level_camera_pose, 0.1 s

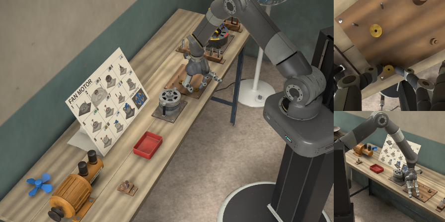R 138 1407 1689, 2 100 1, 86 -2 51, 30, tips 0 -29 175, 30 123 158, 0 25 178, -30 122 159. Base. Camera 1442, 0 68 73, 100 1 0
R534852672502600501586498551030t500500500i500500500m500500500r500500500 B500500500

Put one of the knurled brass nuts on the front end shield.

R534852672502600501586498551022t500504500i500502498m500495500r500503498
